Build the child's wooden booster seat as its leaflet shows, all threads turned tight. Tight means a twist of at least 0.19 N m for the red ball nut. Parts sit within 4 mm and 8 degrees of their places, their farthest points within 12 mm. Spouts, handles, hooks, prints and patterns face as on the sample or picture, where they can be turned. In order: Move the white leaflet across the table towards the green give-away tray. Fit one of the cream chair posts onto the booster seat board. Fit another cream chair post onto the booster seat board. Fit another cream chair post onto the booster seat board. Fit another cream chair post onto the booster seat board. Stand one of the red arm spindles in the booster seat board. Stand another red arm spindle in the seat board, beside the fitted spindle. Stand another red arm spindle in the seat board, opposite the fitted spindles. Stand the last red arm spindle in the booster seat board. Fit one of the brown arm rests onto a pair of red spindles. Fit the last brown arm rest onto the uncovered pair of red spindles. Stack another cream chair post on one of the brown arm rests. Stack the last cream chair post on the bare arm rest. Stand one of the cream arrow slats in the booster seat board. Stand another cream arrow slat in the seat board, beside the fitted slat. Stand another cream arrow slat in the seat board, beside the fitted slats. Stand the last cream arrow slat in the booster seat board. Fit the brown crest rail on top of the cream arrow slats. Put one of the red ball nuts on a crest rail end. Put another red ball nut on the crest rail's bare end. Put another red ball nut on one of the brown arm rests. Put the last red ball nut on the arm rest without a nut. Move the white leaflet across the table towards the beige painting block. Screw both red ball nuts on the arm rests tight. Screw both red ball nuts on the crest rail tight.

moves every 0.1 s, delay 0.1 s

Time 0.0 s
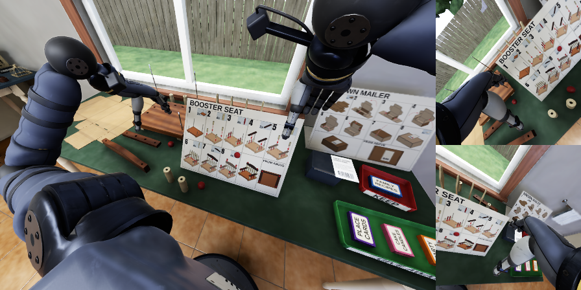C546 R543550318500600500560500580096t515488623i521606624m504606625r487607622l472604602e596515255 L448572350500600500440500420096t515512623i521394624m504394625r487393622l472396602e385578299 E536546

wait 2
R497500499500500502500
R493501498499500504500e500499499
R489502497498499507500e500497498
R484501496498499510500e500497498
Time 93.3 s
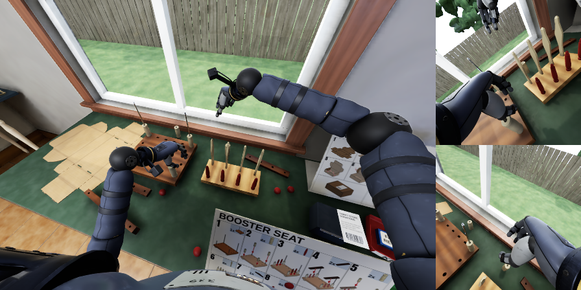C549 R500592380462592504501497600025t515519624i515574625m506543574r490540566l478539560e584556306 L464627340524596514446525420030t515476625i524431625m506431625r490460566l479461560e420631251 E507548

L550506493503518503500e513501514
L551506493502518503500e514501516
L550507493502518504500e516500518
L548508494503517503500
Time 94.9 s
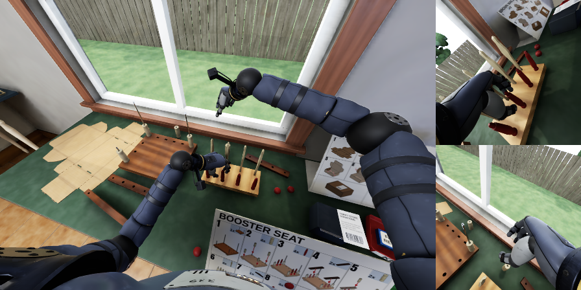C549 R500592380462592504501497600025t515519624i515574625m506543574r490540566l478539560e584556306 L504645336520597510414522454031t515476625i524431625m506431625r490460566l479461560e429632263 E507548

L503517501
L502509501
hold
hold
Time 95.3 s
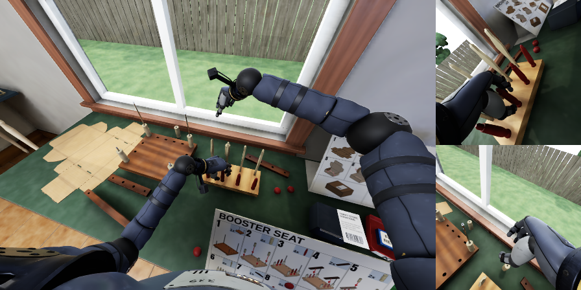C549 R500592380462592504501497600025t515519624i515574625m506543574r490540566l478539560e584556306 L505651336520597510414523454031t515476625i524431625m506431625r490460566l479461560e430632261 E507548

Lt500494500i500505500m500504500
Lt500493500
Lt500493500i500506500m500505500
Lt500494500i500506500m500505500
Lt500495500i500506500m500504500
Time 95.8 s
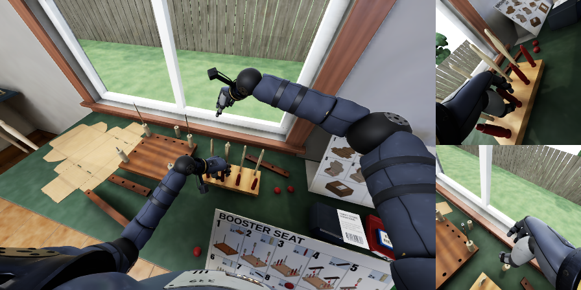C549 R500592380462592504501497600025t515519624i515574625m506543574r490540566l478539560e584556306 L505651336520597510414523454019t515469625i524436626m506435625r490460566l479461560e430632261 E507548

Lt500495500i500506500m500505500
Li500506500m500505500
Lt500499499i499501499
Lt501492498i499504499m500501499r500500499
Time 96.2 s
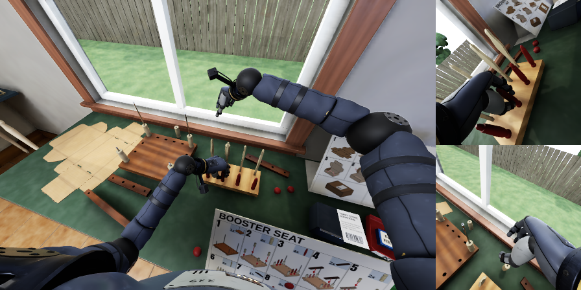C549 R500592380462592504501497600025t515519624i515574625m506543574r490540566l478539560e584556306 L505651336520597511414523454011t515467625i525442626m506440626r490460566l479461560e430632261 E507548

Lt502485495i498505498m500503498r500500497l500500497
Lt502480493i498508497m500505497
Lt502483494i498509497m500507497r500500497l501500497
Li498510496r500500497l501499498
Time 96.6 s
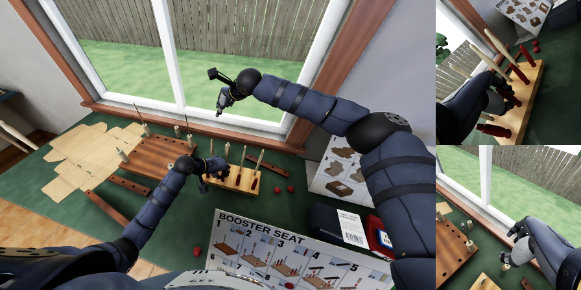C549 R500592380462592504501497600025t515519624i515574625m506543574r490540566l478539560e584556306 L505651336520597510414522454009t515464624i524441626m506439625r490460563l479461557e430632261 E507548

L500500500m500508497r500500497l501499498
Lr500500497l500500498
L500498500r500500497l500500498
L500491500
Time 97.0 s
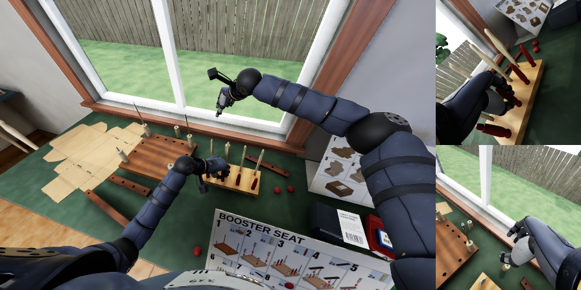C549 R500592380462592504501497600025t515519624i515574625m506543574r490540566l478539560e584556306 L505651336520597510414522454009t515465624i524441626m506440625r490460560l479460554e430632261 E507548

L500481500r500499497l500499498
L500472501e504498510
L499466500500501500500e504497513
L490463497i499509497r500499499l500499499
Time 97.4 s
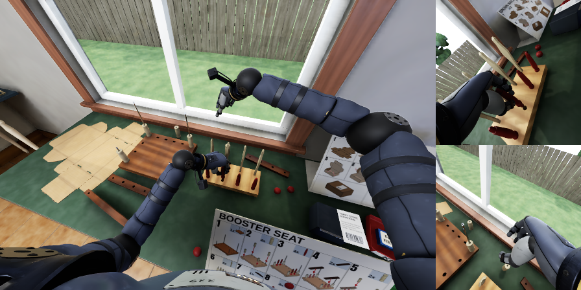C549 R500592380462592504501497600025t515519624i515574625m506543574r490540566l478539560e584556306 L505639336520597511414523455009t515465624i524441625m506440625r490459557l479459552e431631265 E507548

L478466494500501499500
L464477491
L454488489r499499499l500500499
L451493492501500500500e466494483
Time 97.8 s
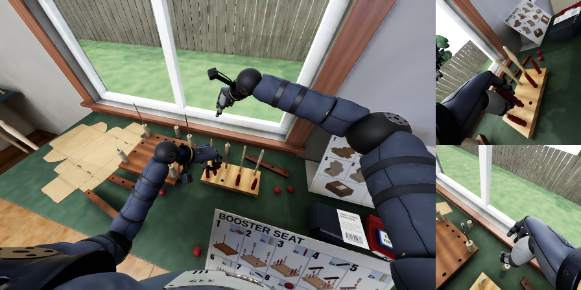C549 R500592380462592504501497600025t515519624i515574625m506543574r490540566l478539560e584556306 L493629334521597511414524455009t515465624i525442625m506440625r490459557l478458552e424630266 E507548

L451493498501501500500e469492486
L453493508e473489495
L456493519e477488505
L460493528500500500500e483488515
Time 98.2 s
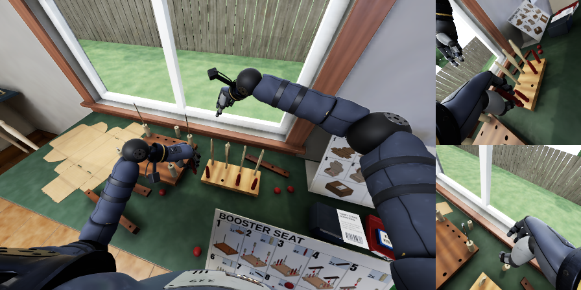C549 R500592380462592504501497600025t515519624i515574625m506543574r490540566l478539560e584556306 L472626335522597512413525456009t515465624i525442625m506440625r490458556l478458551e410626261 E507548

L465493535501501500500
L468496537
L471503535
L482520522500500500500
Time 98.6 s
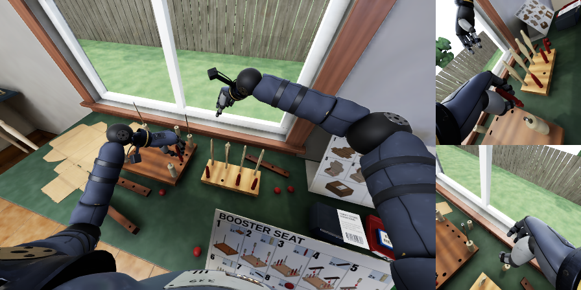C549 R500592380462592504501497600025t515519624i515574625m506543574r490540566l478539560e584556306 L457624350522597512413525457009t515465624i525442625m506440625r490458556l478458551e404620269 E507548

L493533508
L500532501501500500500
L501521500
L501510499
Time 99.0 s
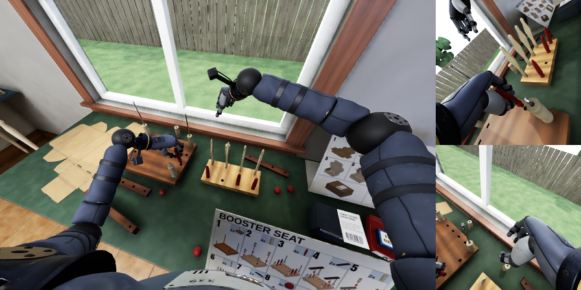C549 R500592380462592504501497600025t515519624i515574625m506543574r490540566l478539560e584556306 L454636354523597512413526458009t515465624i525442625m506440625r490458556l478458551e405621269 E507548

L500503499
L500500500
hold
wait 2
L500500500499500501500
